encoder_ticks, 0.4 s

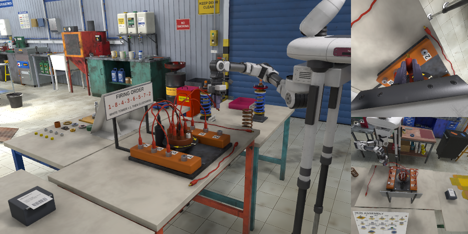R joints 39 101 -74 114 112 -95 4, 628 161 209, -7 9 -99, -96 28 9, 16. Torso joints 621. Base. Camera -292 1429 662, 67 -68 -31, -72 -69 -4
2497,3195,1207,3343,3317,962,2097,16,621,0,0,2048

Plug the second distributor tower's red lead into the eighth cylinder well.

2439,3140,1246,3159,3279,1015,1890,0,621,0,0,2048
